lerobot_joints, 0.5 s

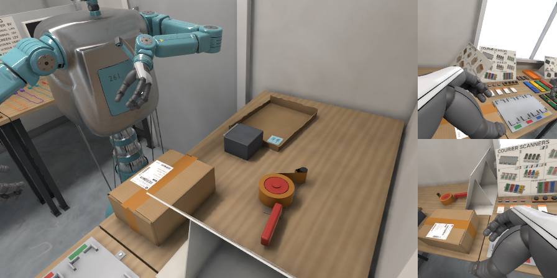R joints -8 67 43 82 109 -94 13, 362 -508 270, -14 77 -62, 96 -5 -28, 52, tips 15 13 124, 21 80 125, 4 80 125. L joints 89 12 -86 123 28 -63 135, 369 -177 316, -10 -83 -55, -99 13 -1, 52, tips 15 -14 124, 21 -80 126, 4 -80 125. Torso joints 325. Base. Camera 990 -578 645, -51 64 -57, 81 59 -6
{"right_j1.pos": -8.2, "right_j2.pos": 67.2, "right_j3.pos": 42.6, "right_j4.pos": 81.5, "right_j5.pos": 109.0, "right_j6.pos": -94.3, "right_j7.pos": 12.6, "right_grip.pos": 54, "right_thumb_x.pos": 14.8, "right_thumb_y.pos": 13.5, "right_thumb_z.pos": 124.5, "right_index_x.pos": 20.9, "right_index_y.pos": 80.0, "right_index_z.pos": 125.2, "right_middle_x.pos": 3.7, "right_middle_y.pos": 80.2, "right_middle_z.pos": 124.9, "left_j1.pos": 88.6, "left_j2.pos": 11.9, "left_j3.pos": -86.1, "left_j4.pos": 123.3, "left_j5.pos": 28.2, "left_j6.pos": -62.9, "left_j7.pos": 135.5, "left_grip.pos": 54, "left_thumb_x.pos": 14.7, "left_thumb_y.pos": -13.5, "left_thumb_z.pos": 124.3, "left_index_x.pos": 20.8, "left_index_y.pos": -80.0, "left_index_z.pos": 125.7, "left_middle_x.pos": 4.1, "left_middle_y.pos": -80.3, "left_middle_z.pos": 125.4, "t1.pos": 324.6, "forward.pos": 0.0, "left.pos": 0.0, "turn_left.pos": 0.0}

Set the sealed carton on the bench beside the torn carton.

{"right_j1.pos": -8.2, "right_j2.pos": 67.2, "right_j3.pos": 42.6, "right_j4.pos": 81.5, "right_j5.pos": 109.0, "right_j6.pos": -94.3, "right_j7.pos": 12.6, "right_grip.pos": 54, "right_thumb_x.pos": 15.0, "right_thumb_y.pos": 13.2, "right_thumb_z.pos": 124.5, "right_index_x.pos": 20.9, "right_index_y.pos": 79.9, "right_index_z.pos": 125.2, "right_middle_x.pos": 3.7, "right_middle_y.pos": 80.2, "right_middle_z.pos": 124.9, "left_j1.pos": 86.4, "left_j2.pos": 11.5, "left_j3.pos": -85.2, "left_j4.pos": 125.0, "left_j5.pos": 40.2, "left_j6.pos": -75.7, "left_j7.pos": 143.1, "left_grip.pos": 54, "left_thumb_x.pos": 14.8, "left_thumb_y.pos": -13.5, "left_thumb_z.pos": 124.3, "left_index_x.pos": 20.8, "left_index_y.pos": -80.2, "left_index_z.pos": 125.7, "left_middle_x.pos": 4.1, "left_middle_y.pos": -80.4, "left_middle_z.pos": 125.3, "t1.pos": 324.6, "forward.pos": 0.0, "left.pos": 0.0, "turn_left.pos": 0.0}
